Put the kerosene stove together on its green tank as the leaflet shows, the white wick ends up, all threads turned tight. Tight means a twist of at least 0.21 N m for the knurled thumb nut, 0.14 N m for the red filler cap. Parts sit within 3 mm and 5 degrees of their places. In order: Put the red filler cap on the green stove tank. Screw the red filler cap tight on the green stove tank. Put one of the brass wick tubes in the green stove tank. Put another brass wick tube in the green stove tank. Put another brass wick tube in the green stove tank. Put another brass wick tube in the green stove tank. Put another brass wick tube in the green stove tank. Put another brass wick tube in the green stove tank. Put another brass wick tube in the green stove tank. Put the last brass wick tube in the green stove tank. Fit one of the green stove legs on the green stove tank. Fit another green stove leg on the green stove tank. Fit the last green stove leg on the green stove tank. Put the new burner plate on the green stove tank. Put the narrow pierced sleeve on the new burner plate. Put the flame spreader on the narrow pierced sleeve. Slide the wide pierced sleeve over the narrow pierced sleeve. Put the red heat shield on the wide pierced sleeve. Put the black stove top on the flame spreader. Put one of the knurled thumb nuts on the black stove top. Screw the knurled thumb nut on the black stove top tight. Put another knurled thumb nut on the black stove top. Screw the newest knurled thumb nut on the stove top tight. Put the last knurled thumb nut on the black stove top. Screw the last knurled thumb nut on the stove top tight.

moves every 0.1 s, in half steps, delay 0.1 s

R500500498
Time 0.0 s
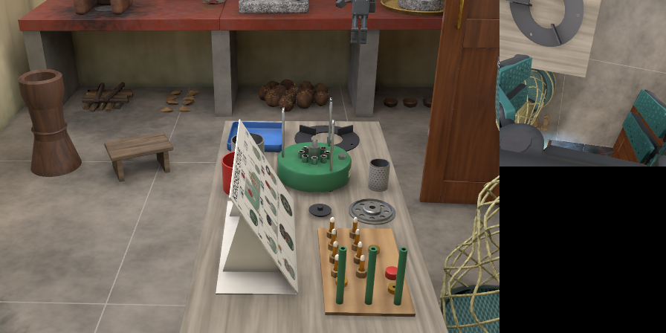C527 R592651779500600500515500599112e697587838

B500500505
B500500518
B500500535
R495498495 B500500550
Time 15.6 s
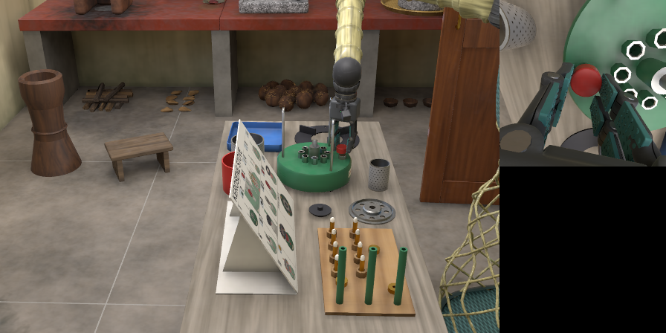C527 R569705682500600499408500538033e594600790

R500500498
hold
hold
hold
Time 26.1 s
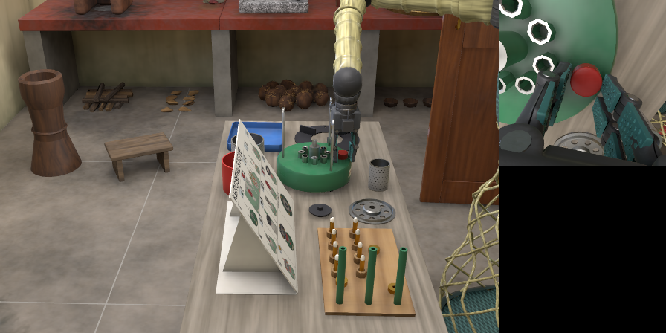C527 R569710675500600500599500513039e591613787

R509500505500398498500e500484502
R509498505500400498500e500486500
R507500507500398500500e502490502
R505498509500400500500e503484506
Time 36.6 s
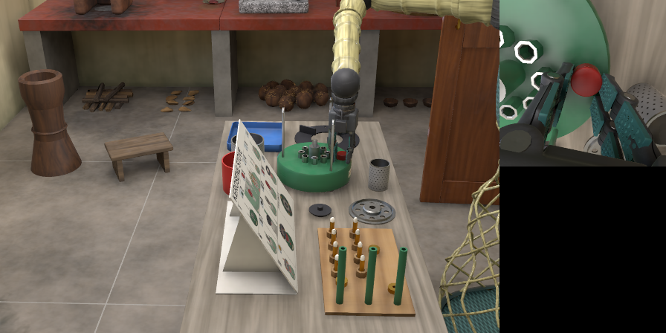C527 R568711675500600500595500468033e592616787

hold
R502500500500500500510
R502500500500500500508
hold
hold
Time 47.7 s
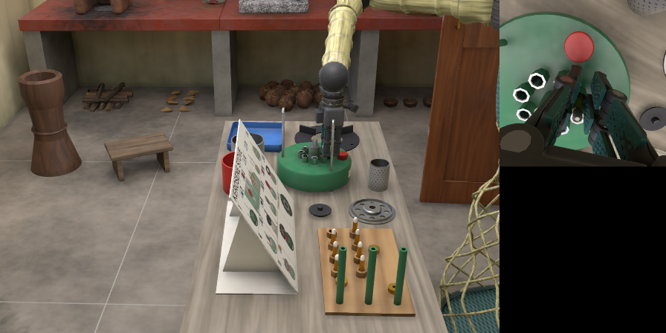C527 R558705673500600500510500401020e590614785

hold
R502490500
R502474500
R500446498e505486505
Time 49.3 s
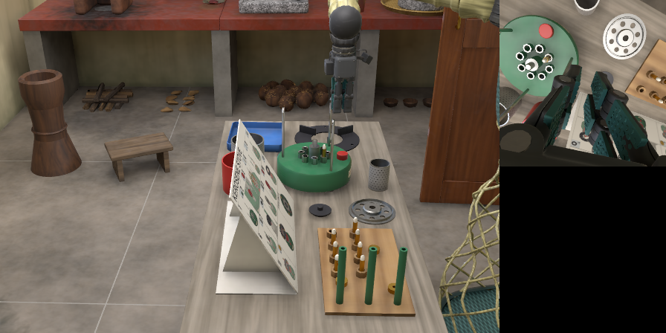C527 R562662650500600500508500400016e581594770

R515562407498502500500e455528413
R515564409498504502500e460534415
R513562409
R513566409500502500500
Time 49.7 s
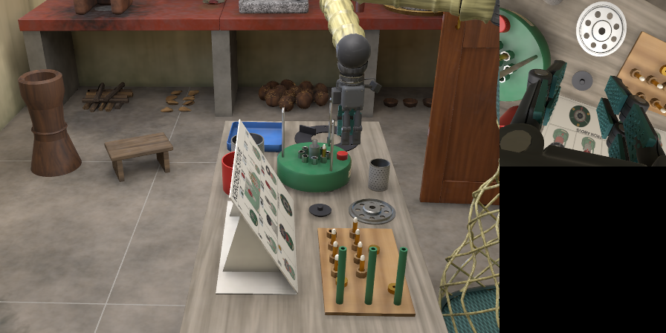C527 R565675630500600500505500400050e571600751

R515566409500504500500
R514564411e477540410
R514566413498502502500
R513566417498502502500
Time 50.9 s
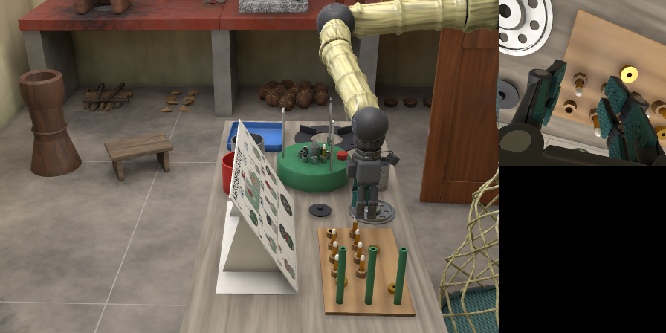C527 R571707592500600500502500400050e562619709

hold
hold
R502512500500500500480
R500524500
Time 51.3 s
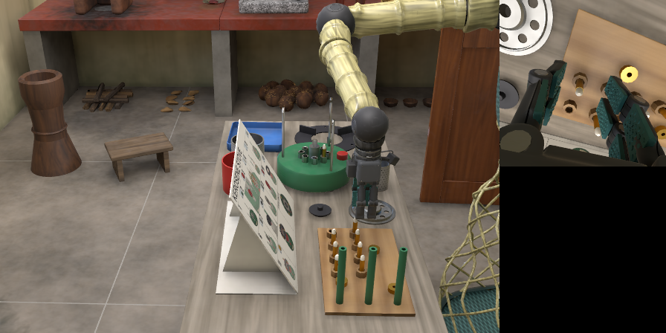C527 R571707593500600500502500400050e562619709

R500538500
R500546500500500502500
R502542500
R502528500
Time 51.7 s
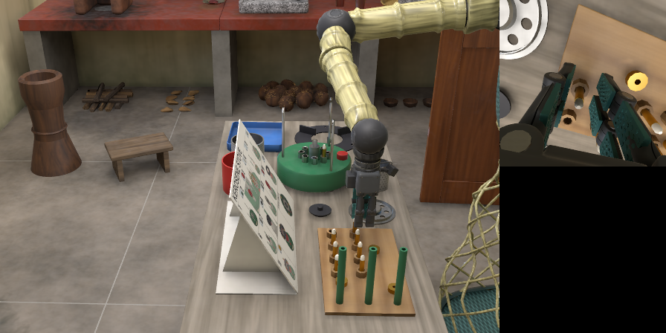C527 R571716593500600500502500400030e562623708

R500516500
R500510500
hold
hold
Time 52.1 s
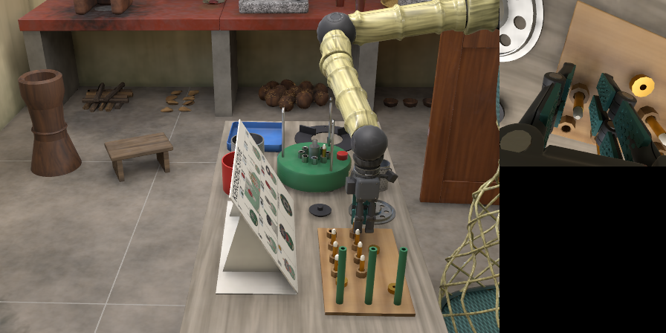C527 R571719593500600500502500400030e563626707

R500500500500500500470
hold
hold
hold
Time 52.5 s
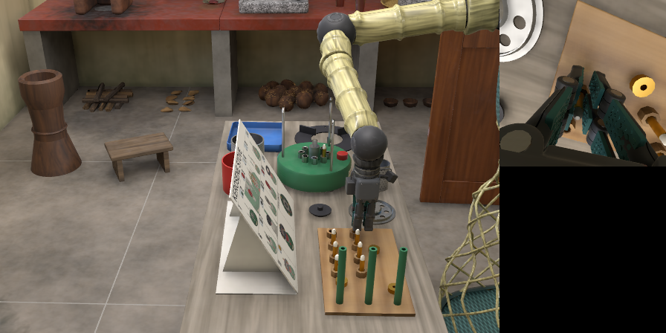C527 R571719593500600500502500400011e563626707

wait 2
R502484500
R502470502
R506460511e499484518
R514460526
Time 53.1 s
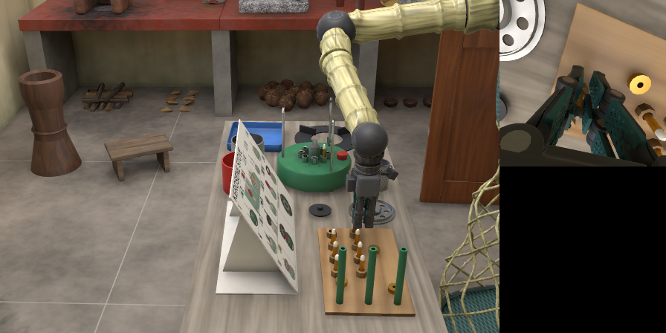C527 R571716593499600500502500400011e562624708

R525460551500502500500
R535462574
R537464588500502498500
R534466594502504498500e513478595
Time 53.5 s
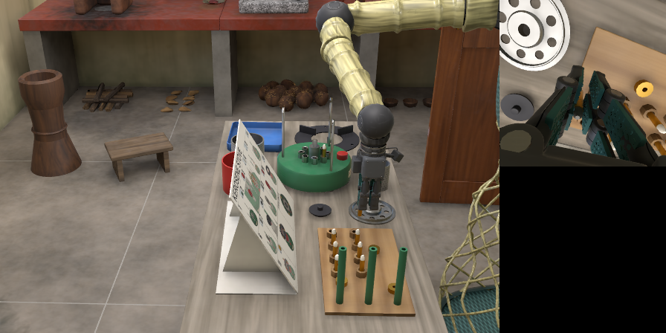C527 R576707603499600500501500400011e563619719

R528470597e519484594
R520472596502502498500
R512474599
R506474602502502498500
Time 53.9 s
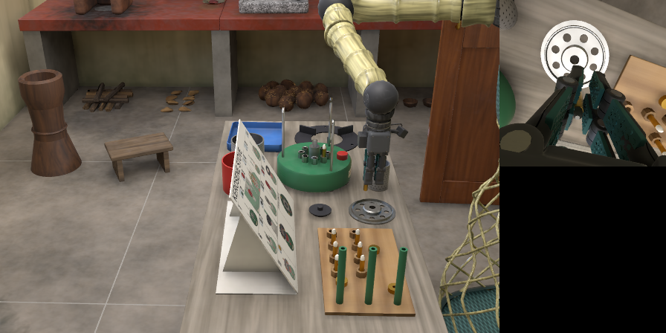C527 R582700624499600500499500400011e567614740

R496474602502504500500e541482607
R488476601502504500500
R478478600
R469478597500502500500
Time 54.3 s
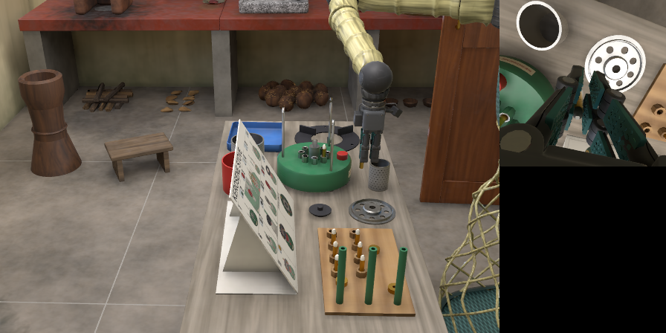C527 R582695647499600500497500400011e576609764

R463482596500504500500e562488594
R457486593e560494582
R446492590502502500500e557494573
R443498585502502500500e551498559
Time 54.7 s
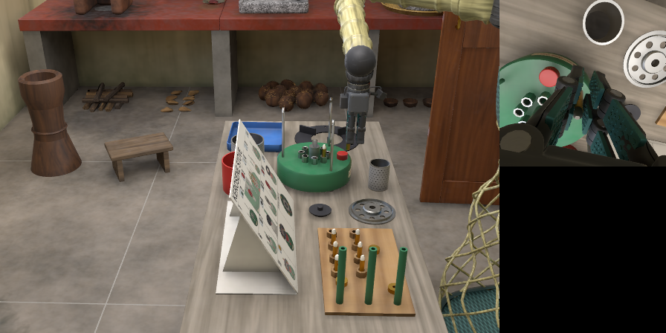C527 R574691668499600499495499400011e589606784

R446510572
R452520559502502500500
R467526537
R482528519
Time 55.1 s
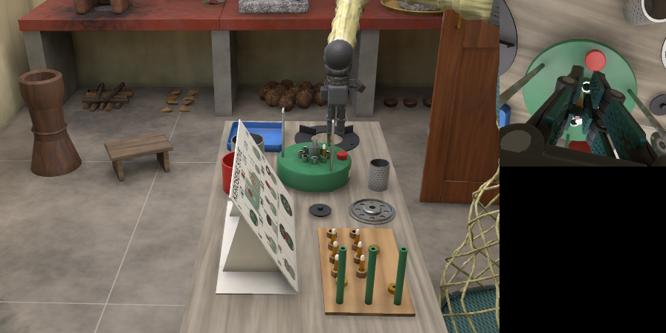C527 R562693684500600500493500400011e598606795

R495522505500500502500
R500512500
hold
hold
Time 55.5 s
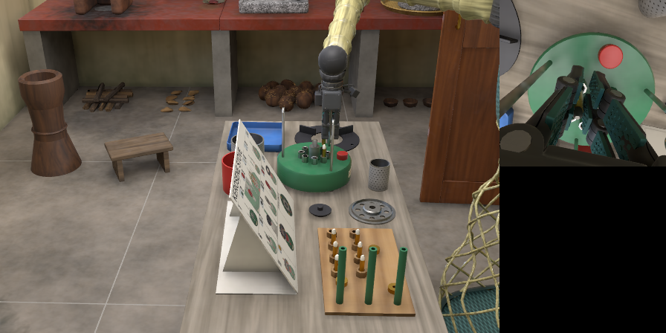C527 R559698687500600500493500400011e599608795

R500500498
hold
hold
hold
hold
R502500498
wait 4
R500504498
R500508498
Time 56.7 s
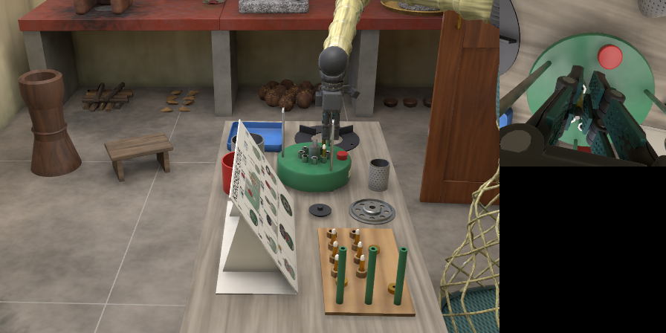C527 R560698686500600500493500400011e599608795

R502510500
R502510500
R502510500
R502510500
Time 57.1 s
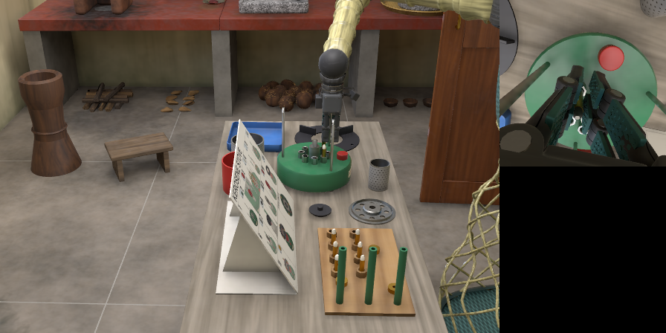C527 R560700686500600500493500400011e598609795

R500510498
R502510498
R502508500
R502508500
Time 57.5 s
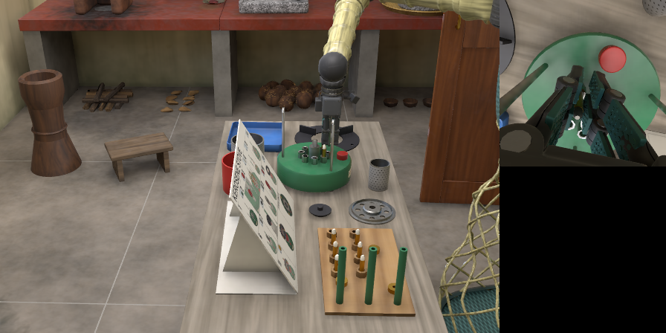C527 R560702686500600500493500400011e598609794

R500510500
R500510500
R502508500
R502506498
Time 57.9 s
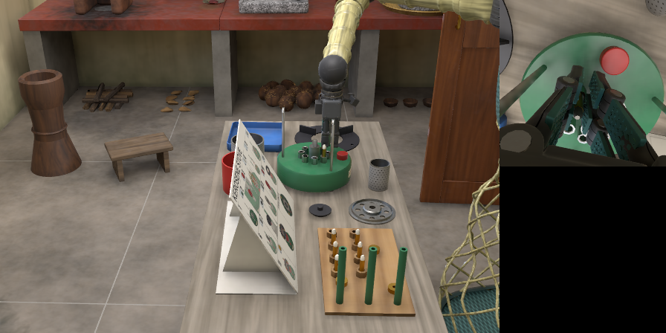C527 R560705686500600500493500400011e598610794

hold
hold
R500500500
hold
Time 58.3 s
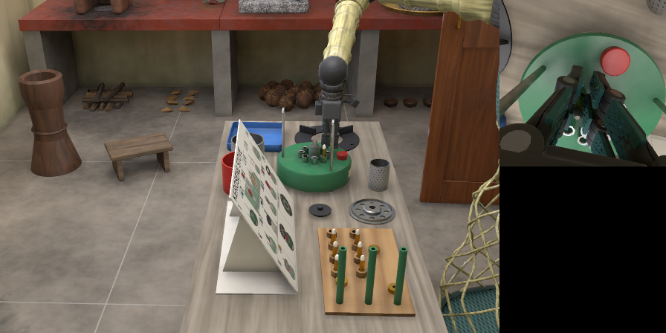C527 R560705686500600500493500400011e598610794

hold
hold
R502500498500500500510
R502500498500500500505
hold
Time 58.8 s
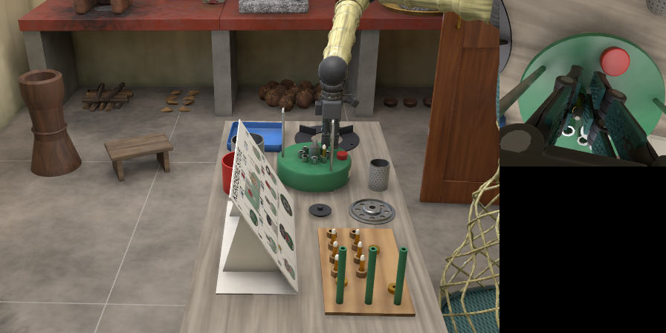C527 R560705686500600500493500400019e598610794

R500498500
R500492500
R500478500
R500454498
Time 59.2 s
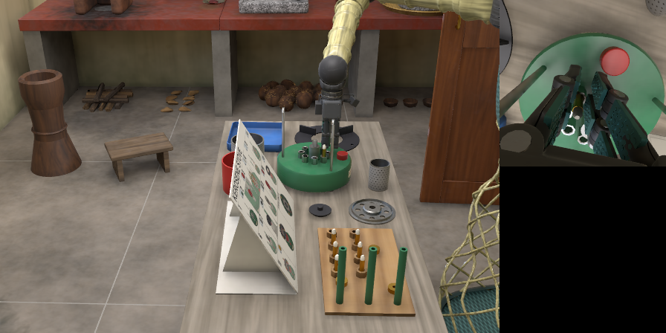C527 R560704686500600500493500400016e598610794

R499422496
R499400492
R496394484e502462502
R492394471e490462487
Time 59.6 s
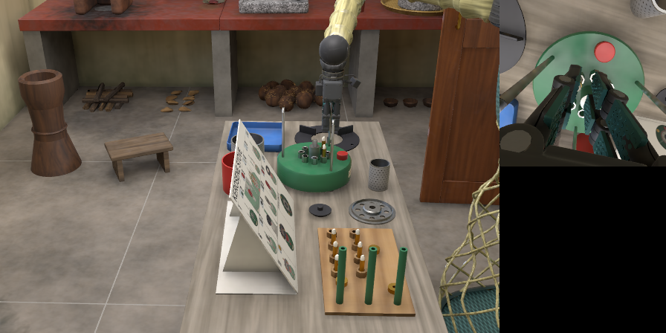C527 R559683685499600500493500400016e600601796

R485402454e473462469
R479414434
R476436417500498498500
R474460403500496500500
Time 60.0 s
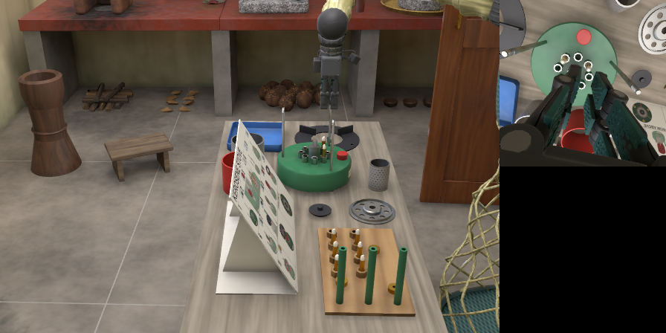C527 R556666674500600500493500400016e594595790

R475484396e434490406
R477502392500498500534
R483520391500498500500
R487530393
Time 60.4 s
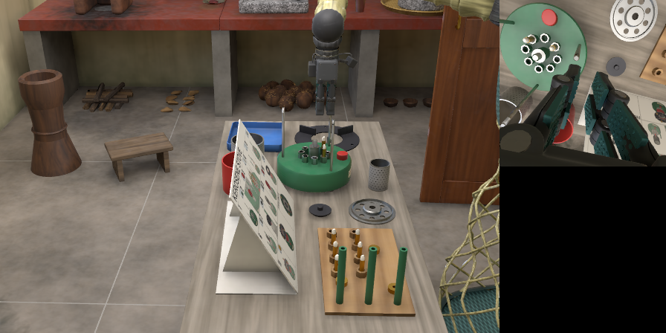C527 R551664652500600500495500400026e581591770

R491536394498496502500e454514405
R496540398e458526405
R498546399
R500548399500498500500
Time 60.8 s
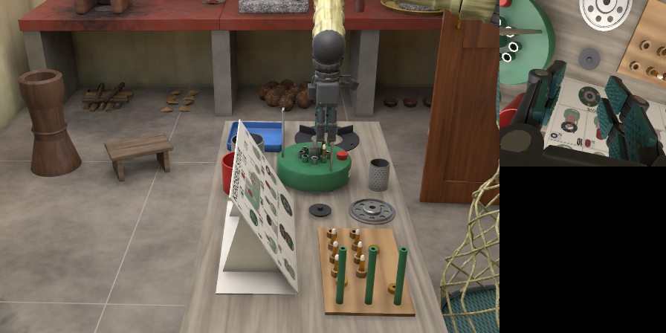C527 R549673626500600500497500400050e568595743

R504552400
R508552400498498502500e478530404
R513554403498496502500e483536407
R513554405e485538409
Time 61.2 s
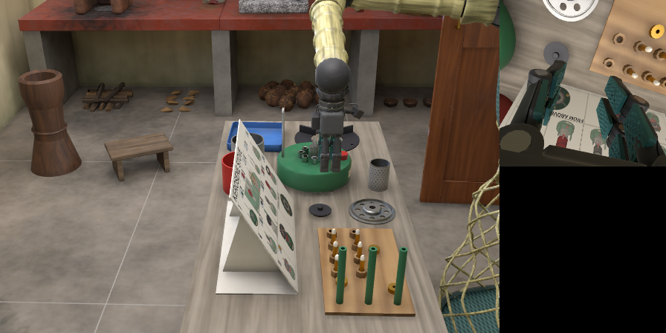C527 R550683607500600501499501400050e564599726

R515556407498498502500e491536410
R518564413e494540414
R518566425498498502500e499546423
R512556442
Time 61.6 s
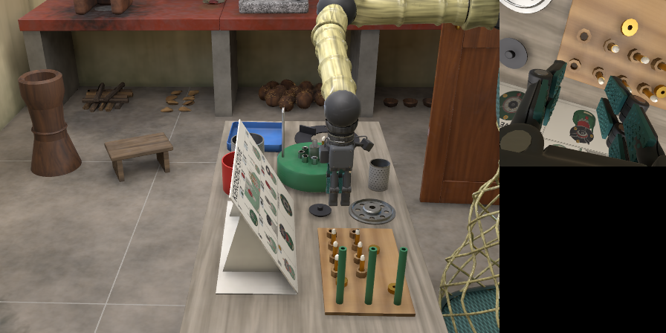C527 R554696587500600501501501400050e561608705

R513550462
R507536481
R501524494
R502514500
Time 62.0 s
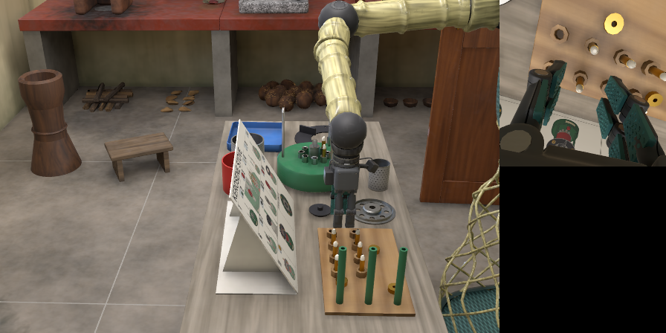C527 R556706579500600500501500400050e562615695

R500506500
hold
hold
hold
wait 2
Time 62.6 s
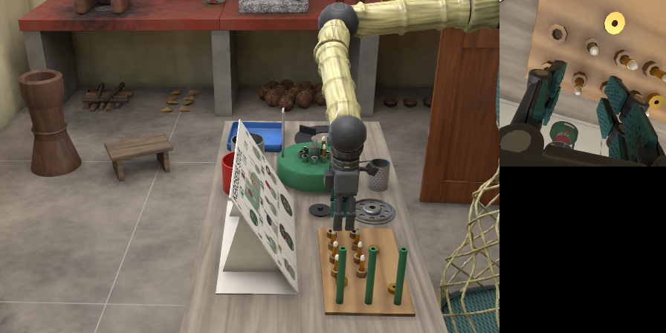C527 R556707579499600500501500400050e562615695

hold
R500500502
hold
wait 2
R502510500500500500480
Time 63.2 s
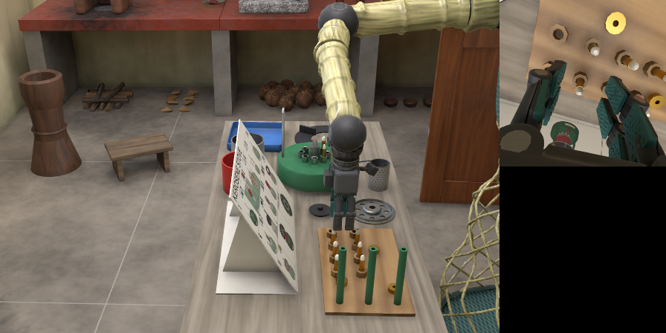C527 R556707580499600500501500400050e562615695

R502524500
R502540500
R500546500
R502542500
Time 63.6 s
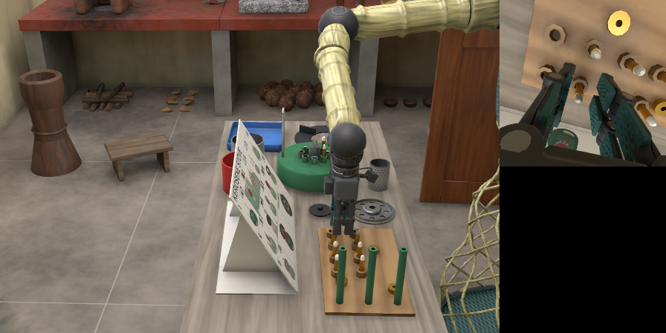C527 R556713579499600500501500400030e562618694

R500528500
R500518500
R500510500
hold
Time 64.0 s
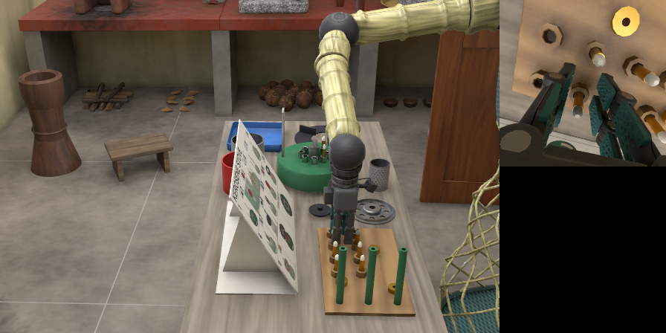C527 R556719579500600500501500400030e563622693

hold
R500500500500500500470
hold
hold
hold
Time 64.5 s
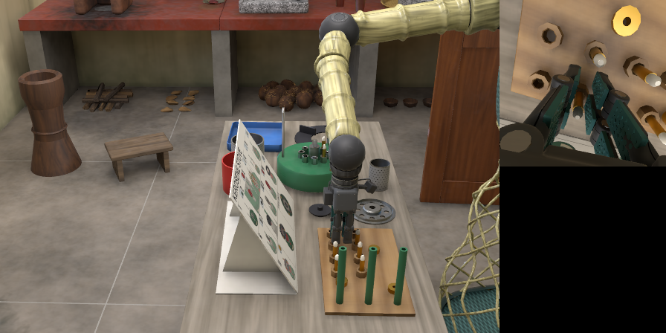C527 R556719579499600500501500400011e563622693

hold
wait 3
R502484500
R503464504
R512442516500498500500
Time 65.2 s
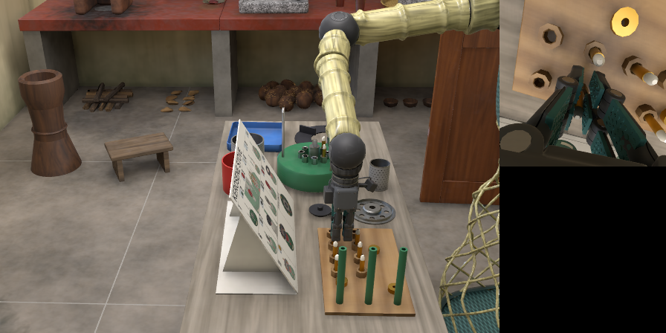C527 R556717579499600500501500400011e563621693

R525430533e494460545
R540432553502496498500e496464559
R549440572502494498500
R548446582500492498500
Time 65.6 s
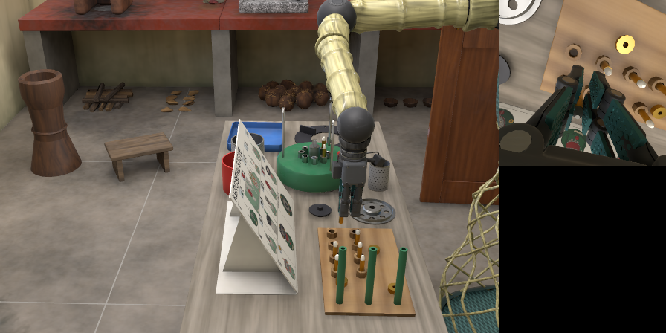C527 R562703589499600500504500400011e562614702

R549454588502492498500
R543456593502494498500
R536458596502494498500e515474593
R530460599502492498500
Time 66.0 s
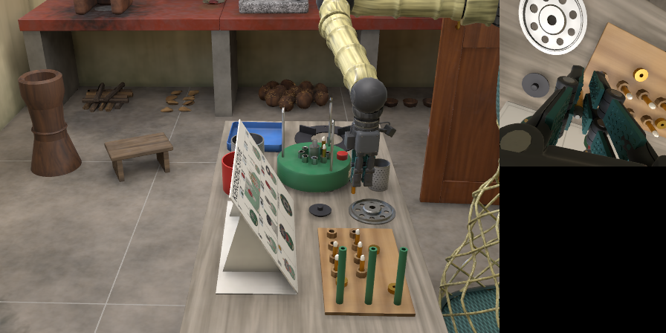C527 R572692608499600499509499400011e563604722

R524462602502492498500
R515464603502492498500
R507464606502492498500e539480606
R499464607502492498500e545484607
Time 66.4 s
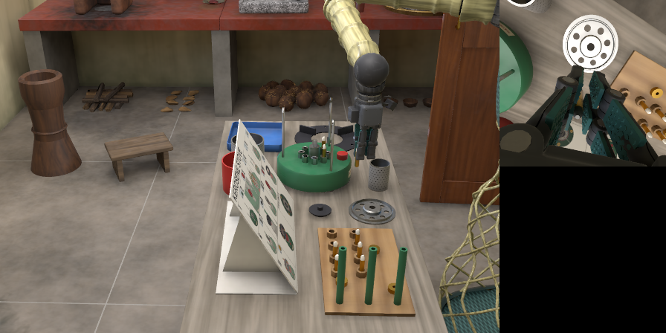C527 R576684630499600499515499401011e568599745

R491466606502492498500e550484608
R483468605502492500500e555484603
R476470604502492500500e561486602
R468482603502492500500e562500592
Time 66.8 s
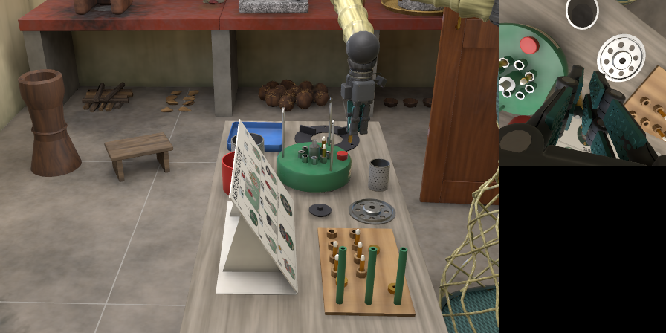C527 R573677654499600499521500402011e579595769

R462496600502492500500
R460528590502494500500
R463554578502496500500
R473574552500496500500
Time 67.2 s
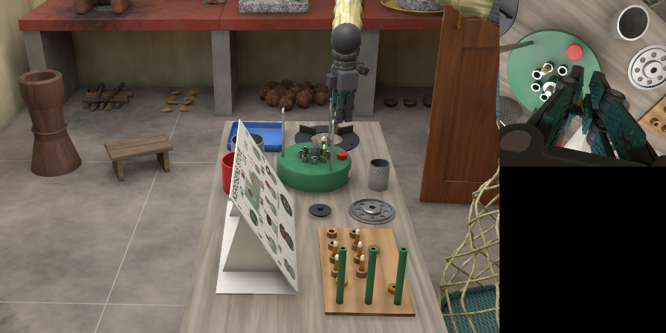C527 R565679674500600500526500403011e592596787

R484580529e510538515
R492568513e500536502
R499546504
R502526500500500502500
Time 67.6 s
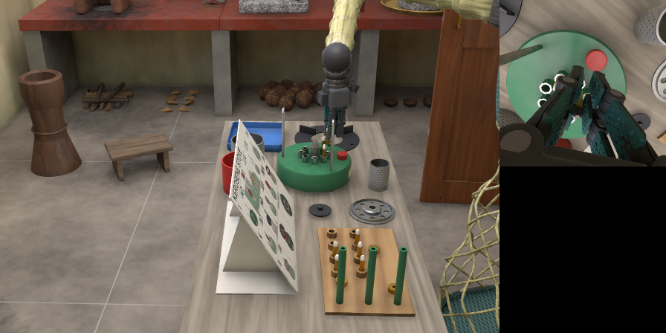C527 R561695681500600500527500404011e595604791

R502516500
hold
hold
hold
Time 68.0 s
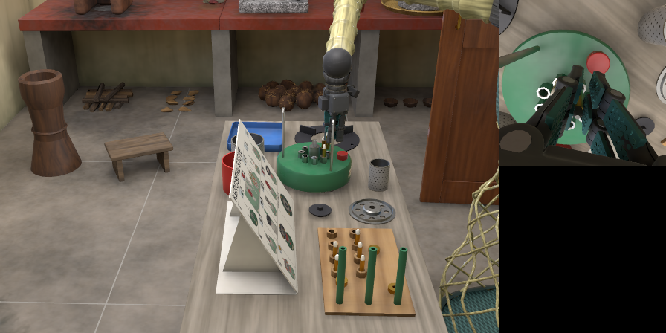C527 R562698681500600500527500404011e595605791

R500502498
R500506498
R502508500
R502508500
R500510500
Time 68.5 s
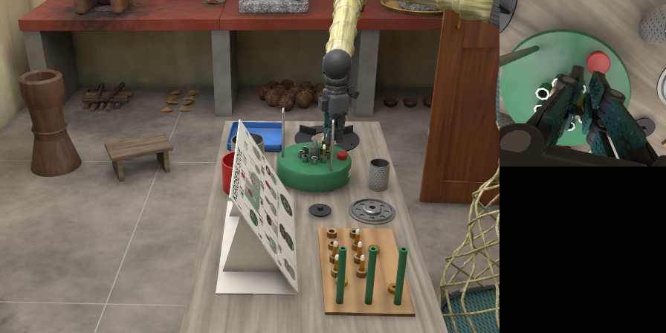C527 R562699681500600500527500404011e595606791

R500510500
R500510500
R502510500
R502510500
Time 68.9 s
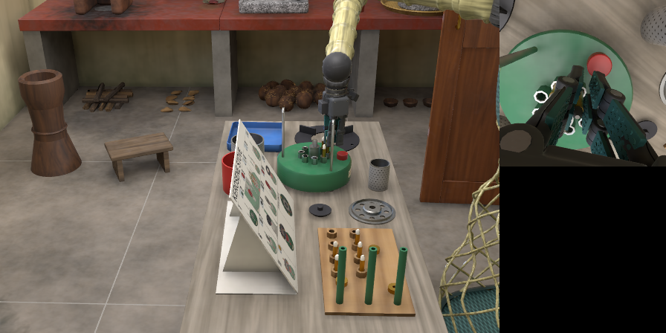C527 R562701681500600500527500404011e595606791

R500508500
R500510500
R500510500
R500510500
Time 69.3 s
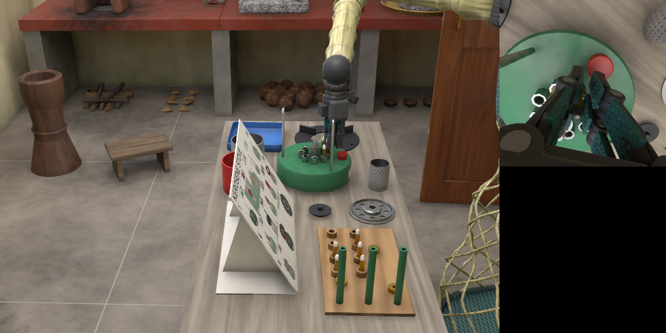C527 R562703681500600499527499404011e594607790

R500508500
R500506500
hold
hold
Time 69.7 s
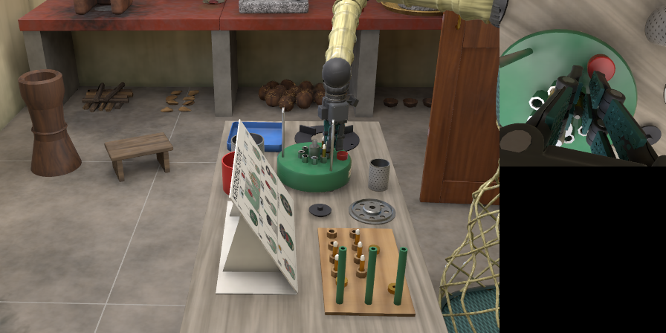C527 R562705681500600499527500404011e594608790

R500502500502500500510
R500502500502500500505
hold
hold
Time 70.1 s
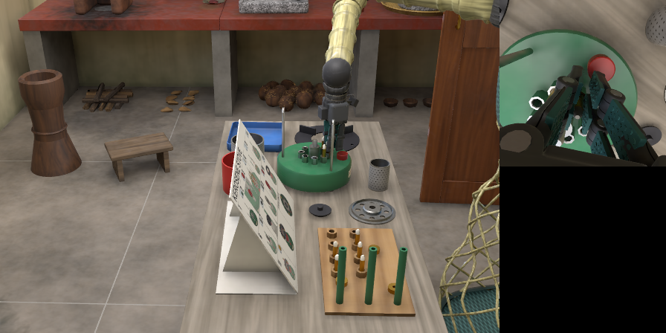C527 R562705681500600500528500404011e594608790

hold
hold
R502490498
R502474498
